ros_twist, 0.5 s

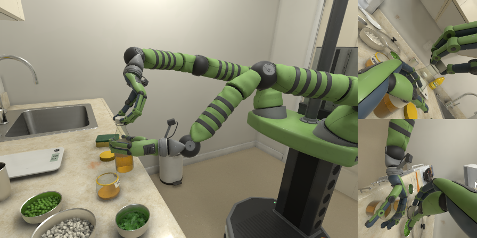R 886 -90 190, 61 20 -77, -32 95 0, 35, tips 15 12 146, 23 62 144, 7 62 144. L 897 -124 98, 50 -86 -9, -87 -50 -4, 36, tips 15 -7 149, 24 -62 143, 6 -55 145. Camera 1000 531 408, -44 -83 -34, -89 46 2

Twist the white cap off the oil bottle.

right_twist: {linear: {x: 0.000, y: 0.001, z: 0.000}, angular: {x: 0.00, y: 0.00, z: 0.00}}
right_gripper: {position: 0.051}
right_thumb: {thumb_x: 0.000, thumb_y: -0.015, thumb_z: -0.002}
right_index: {index_x: -0.001, index_y: 0.029, index_z: -0.001}
right_middle: {middle_x: 0.000, middle_y: 0.029, middle_z: -0.001}
left_twist: {linear: {x: 0.000, y: 0.000, z: 0.000}, angular: {x: 0.00, y: 0.00, z: 0.00}}
left_gripper: {position: 0.021}
left_thumb: {thumb_x: 0.000, thumb_y: 0.000, thumb_z: 0.000}
left_index: {index_x: 0.000, index_y: 0.000, index_z: 0.000}
left_middle: {middle_x: 0.000, middle_y: 0.000, middle_z: 0.000}
